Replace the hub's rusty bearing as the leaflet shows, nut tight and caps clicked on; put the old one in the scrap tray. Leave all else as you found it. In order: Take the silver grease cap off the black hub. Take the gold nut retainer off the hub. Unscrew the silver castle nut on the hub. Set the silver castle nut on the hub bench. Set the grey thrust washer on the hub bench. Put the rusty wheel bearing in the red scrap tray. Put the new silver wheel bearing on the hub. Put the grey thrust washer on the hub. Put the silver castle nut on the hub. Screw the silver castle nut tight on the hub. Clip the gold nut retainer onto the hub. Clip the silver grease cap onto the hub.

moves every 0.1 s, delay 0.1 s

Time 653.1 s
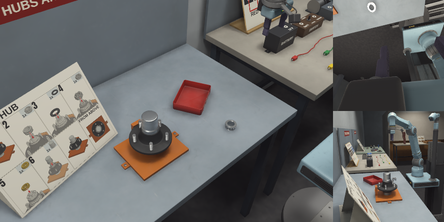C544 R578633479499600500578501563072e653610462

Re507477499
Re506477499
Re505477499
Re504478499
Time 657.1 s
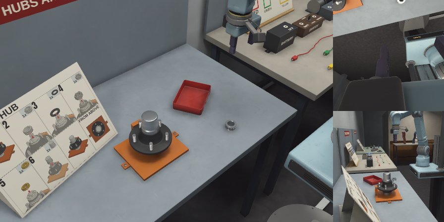C544 R548633453499600500577501563072e626568436

hold
hold
R493500496500496500500
R483502491500490500500
R471510485500484499500
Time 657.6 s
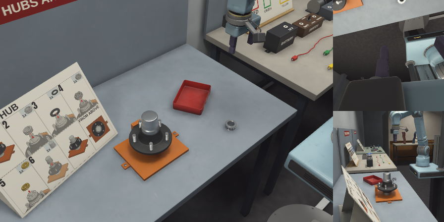C544 R547633452499600500576501565072e625568436

R462518480500479499500
R458524477500476500500
R458527477500474501500
R458529478499473500500
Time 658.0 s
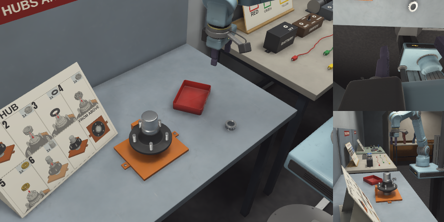C544 R531640444500600501554500584072e611574437

R457530479499473500500
R457532480500474501500
R459533481500477501500
R458534482500486500500
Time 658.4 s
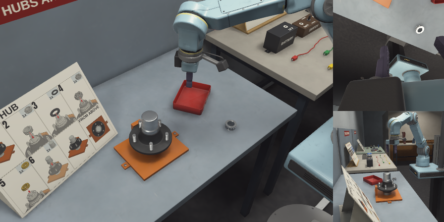C544 R513652436500600500517500599072e593587437

R457535484
R460535485
R466534488
R477530492
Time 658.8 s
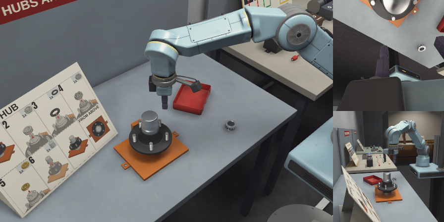C544 R495667428501600500504500600072e575606433

R487523496
R495511498
hold
hold
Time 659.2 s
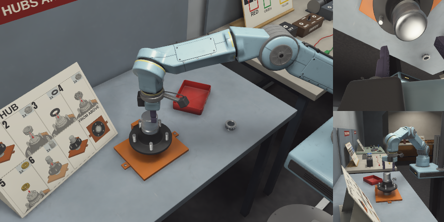C544 R488677426500600500504500600072e569617431

R500500500
R499501501500500500494
R496507504
R493513506
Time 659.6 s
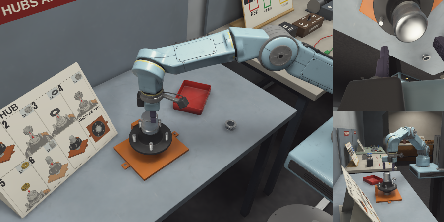C544 R488677426500600500504500600066e569617431

R491522506
R491527504
R494526502
R497521501
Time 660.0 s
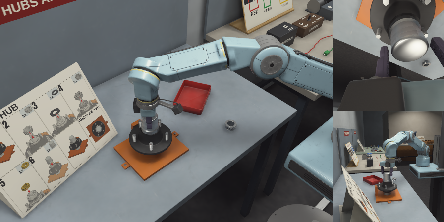C544 R484687428500600500504500600066e565624432

R499511500
hold
R500500500
hold
hold
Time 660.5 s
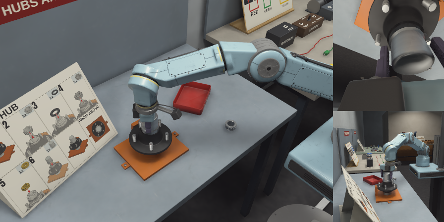C544 R484691429500600500504500600066e564627432

R500500502
R501500504499501501460
R501500503499501501460
R500499501500500500460
R500500500500500500460
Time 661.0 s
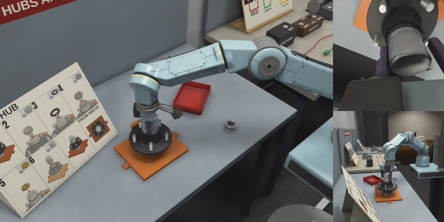C544 R484691430499600499505501600057e564626433

R499500500500500500490
R499500500500500500490
R499498500500500500490
R499490500
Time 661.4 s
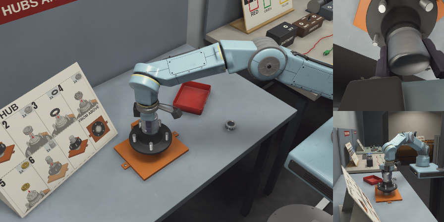C544 R484691430500600500505500600052e564626433

R499478500
R500465500
R502458501
R510465508
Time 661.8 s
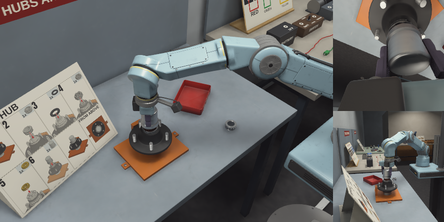C544 R484683430500600500505500600052e565624433

R520479517
R528497524
R532510526
R534520527
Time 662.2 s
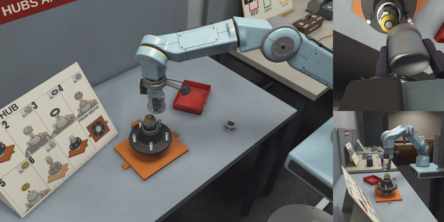C544 R492673436500600500505500600052e572611437

R535526528
R534533528
R531537526
R528540523
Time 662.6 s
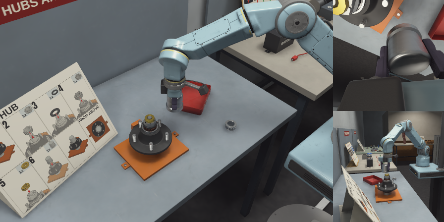C544 R507685448500600500505500600052e581601446

R524544519
R518547514
R513549510
R508543506
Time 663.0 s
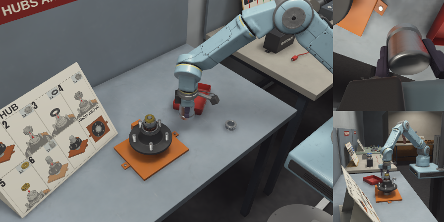C544 R517704456500600500505500600052e581603453

R503533503
R500520501
R500511500
R500505500
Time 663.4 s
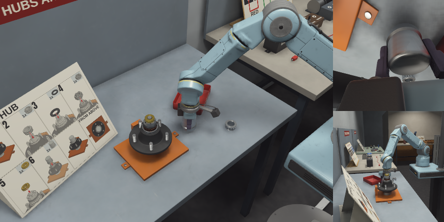C544 R519719458500600500505500600052e576610455

hold
hold
R500502500500500500511
hold
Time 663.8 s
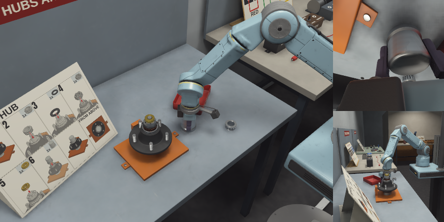C544 R519720458500600500505500600052e576611454

hold
hold
R500498499
R500494497
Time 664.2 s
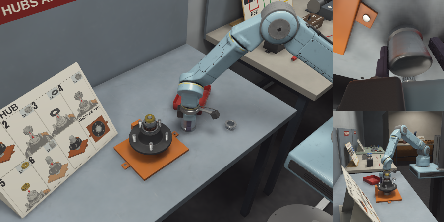C544 R519720458500600500505500600063e576611454

R500486496
R500473497
R498461498500500500479
R493454495
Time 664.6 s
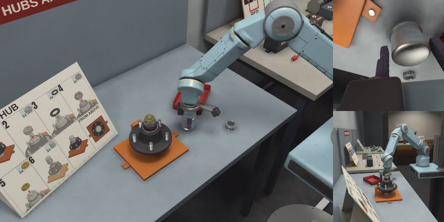C544 R519714457500600500505500600063e578607453

R485453489
R476458482
R469463477
R464469473
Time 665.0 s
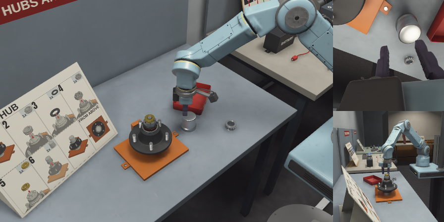C544 R513694452500600500505500600042e582601449

R462474472
R462481472
R463485473
R466493475
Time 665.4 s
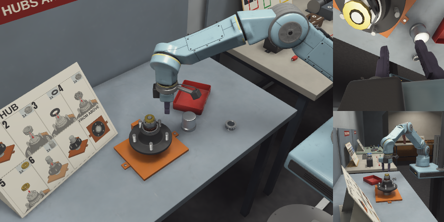C544 R497682441500600500505500600042e575608440

R469501477
R479511485
R492517494
R499512500
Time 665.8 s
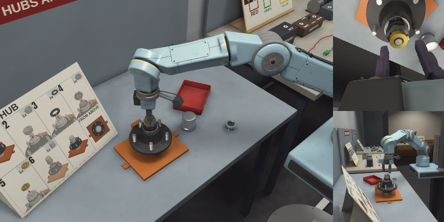C544 R484682431500600500505500600042e565623433

R500505501
hold
hold
R500500502
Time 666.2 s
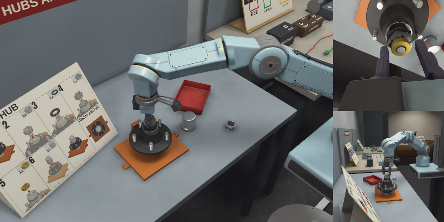C544 R484685431500600500505500600042e565625433

R500501504500500500460
R501501504500500500460
R501500502500500500460
hold
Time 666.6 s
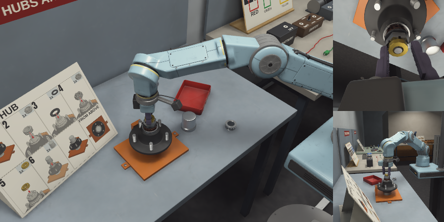C544 R484685432500600500505500600031e565624434

hold
hold
R500498500
R500494500
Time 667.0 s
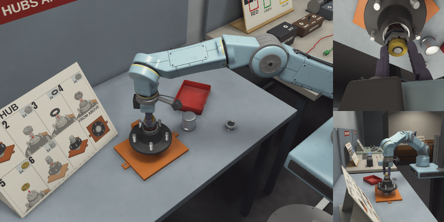C544 R484685433500600500505500600030e565624434

R500489500
R500485500
R500487500
R504487500
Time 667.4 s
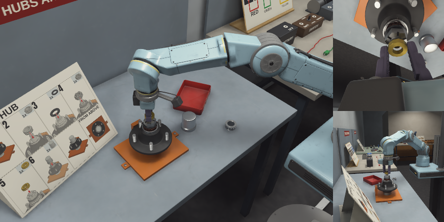C544 R484681433500600500505500600030e565624433

R509486501
R518493504
R526501505
R533507506
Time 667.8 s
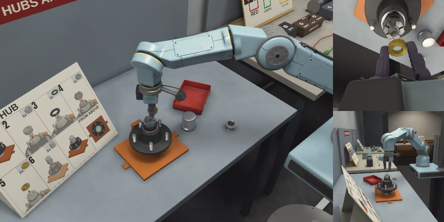C544 R488677433500600500505500600030e569616434

R537515506e523468514
R537522506
R537528506
R535532505
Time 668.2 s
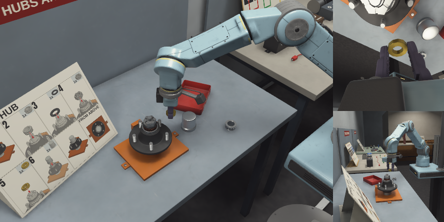C544 R503683436499600500505500600030e579602440

R533536506
R529538506
R525542504
R519544503
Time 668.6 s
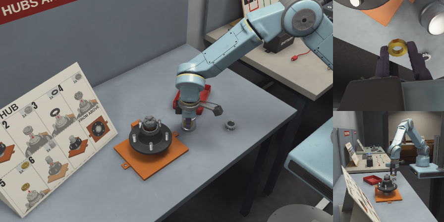C544 R518698438500600500505500600030e582599443

R513544502
R508540501500499500500
R503532501
R501522501500500500500
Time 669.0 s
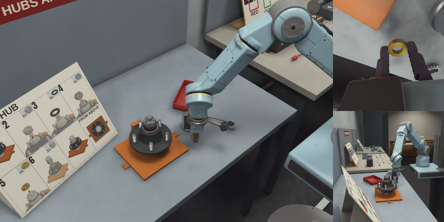C544 R524717439500600500505500600030e577605444

R500513500
R500507499
hold
hold
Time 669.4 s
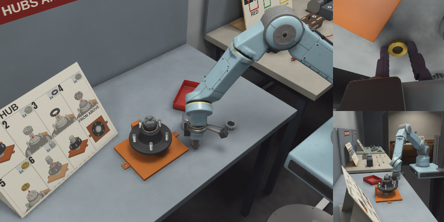C544 R524724439500600500505500600030e574609444

R500501500500500500513
hold
hold
hold
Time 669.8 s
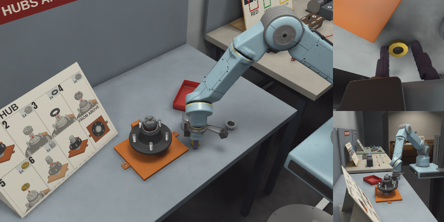C544 R524724439500600500505500600042e574610444

R500497499
R500491497
R499481497500506500507
R495468499500525500500
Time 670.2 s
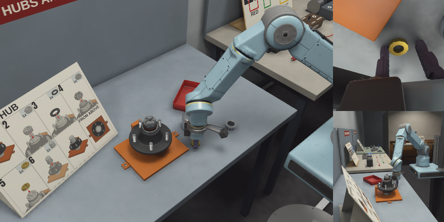C544 R524722438500600500505500600043e575608444

R490458501500543500500
R486452502500552499500
R483449504500557499500
R480450505500557500500
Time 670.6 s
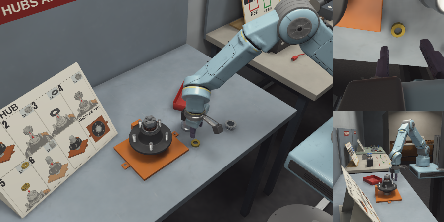C544 R520705439500600500557500582050e580600437

R476451505501558500500
R471454505500558499500
R467460505500557499500
R463468505500555500500
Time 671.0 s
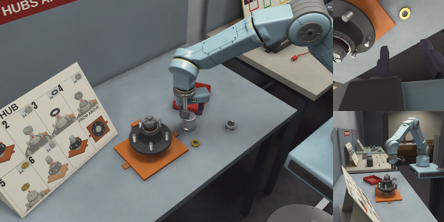C544 R510684441500600500599500510050e582597429

R462478503501552500500
R464490502501547500500
R467499502500542500500
R470506502500540500500
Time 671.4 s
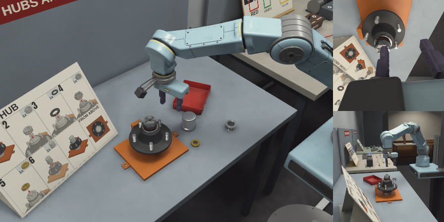C544 R495673442500600500577500437050e573609425

R475519502500544500500
R481530501500543500500
R490531501501526500500
R497527502501509500500
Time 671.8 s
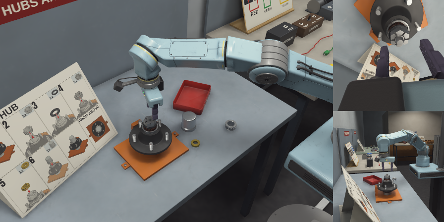C544 R484679442500600499525499403050e564627426

R500520501
R500514501
R500508500
hold
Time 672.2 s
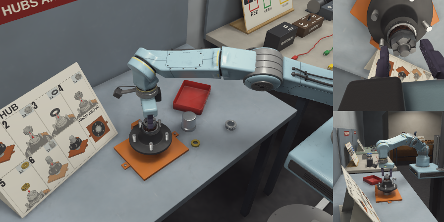C544 R483688442500600500517500401050e563630426

hold
hold
R501500497
R501500494500500500460
R501499495500500500460
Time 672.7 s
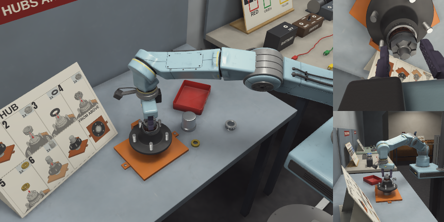C544 R484689442500600500517500401050e563630425

R501500498500500500460
R500500500500500500463
hold
hold
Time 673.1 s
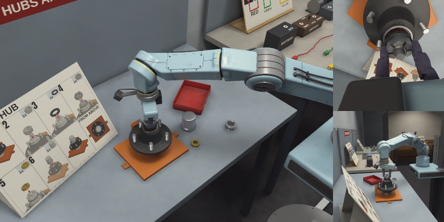C544 R484689441500600500517500401035e563629424

R500500500500497500500
R498500500500483500500
R496500499499467500500
R494500497499455500500
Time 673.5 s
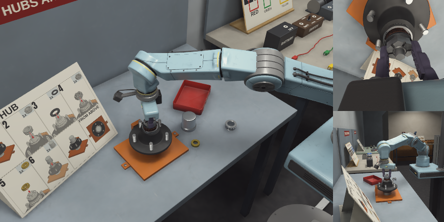C544 R483689440500600500527500404035e563630425

R494500496499448500500
R495500494499446500500
R496500494499447500500
R498500493499446500500
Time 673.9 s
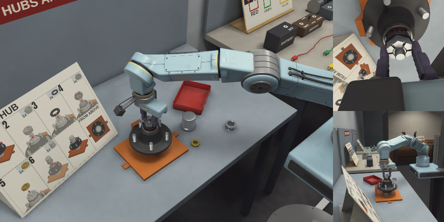C544 R481689438500600500584500446035e562634428

R499500493499447500500
R501500493499447500500
R502500493499446500500
R504500494499446500500
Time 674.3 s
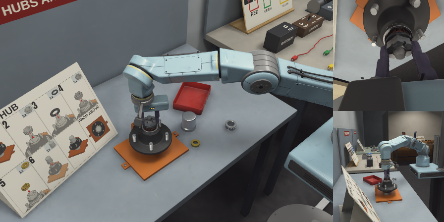C544 R480689435500600501597500523035e562634428

R505500495499445500500
R506500495499443500500
R507500497499444500500
R508500499499444500500
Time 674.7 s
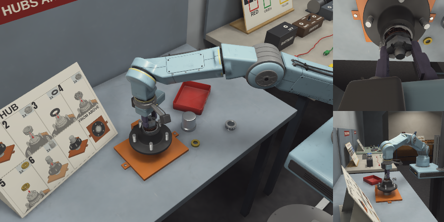C544 R483689432499600501549500587035e563628428

R508500500499443500500
R508500502499444500500
R507500503499445500500
R506500505499446500500
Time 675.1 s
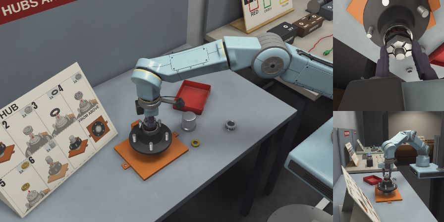C544 R486689432499600501468499595035e566622432

R505500506499447500500
R504500507499447500500
R503500507499448500500
R501499507499449499500
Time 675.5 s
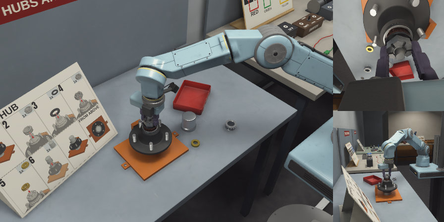C544 R489689435499600500409499542035e568619438

R500499507499451499500
R499500507499451500500
R498500506499454500500
R497500505499460500515
